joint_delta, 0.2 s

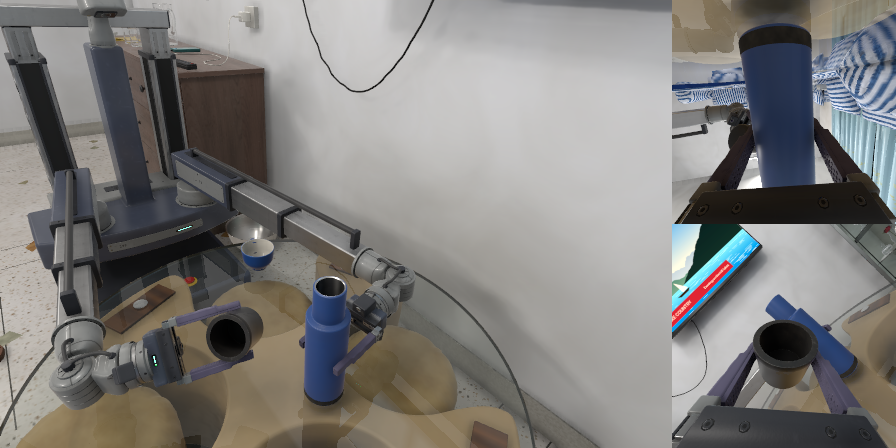R joints 9 148 148 -81 79 -37, 819 -61 619, 34 93 16, 58 -8 -81, 72. L joints 8 198 222 -96 90 90, 895 54 557, 14 -98 -10, 99 14 0, 72. Torso joints 93. Camera 1248 -248 1097, -65 57 -51, 63 77 6

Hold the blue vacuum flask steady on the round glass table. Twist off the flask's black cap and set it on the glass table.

R498501501438495330490 L500500500500499499492
